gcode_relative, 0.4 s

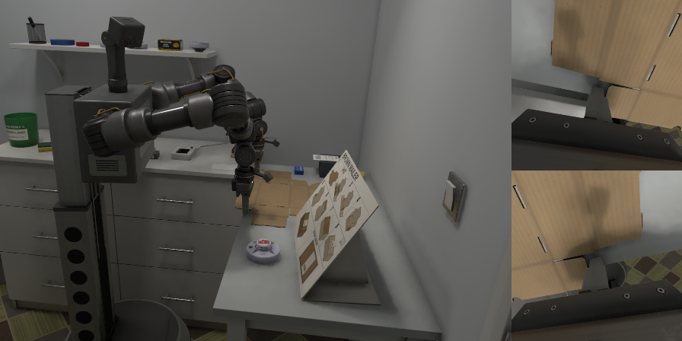R 494 -137 13, 5 -1 -100, -19 -98 0, 0. L 562 238 14, 5 -1 -100, -18 -98 0, 0. Base. Camera 415 -1417 628, 8 94 -34, 100 -7 4

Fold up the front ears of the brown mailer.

T1 G91 G1 X-0.1 Y4.3 Z0.1 A1.6 B-0.4 C0.0 S0.4
T2 G91 G1 X0.0 Y-3.0 Z0.0 A-1.6 B0.3 C0.0 S0.5
